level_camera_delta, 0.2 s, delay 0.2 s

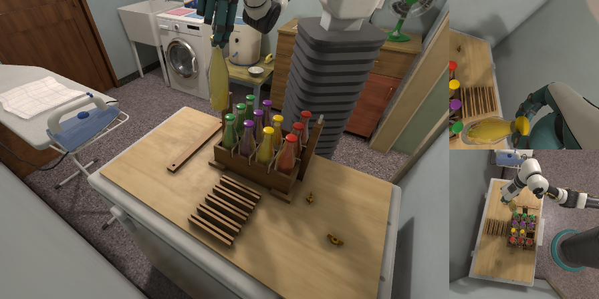R -19 158 504, -25 97 -5, 19 -1 -98, 20, tips 15 27 124, 24 61 126, 6 64 125, -10 43 56, -22 42 50. Base. Camera 1425, -2 70 71, 100 3 0

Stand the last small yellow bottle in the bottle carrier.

R585496528501465499485t500518495i498490497m499492497r499500500l500500500 B500500500
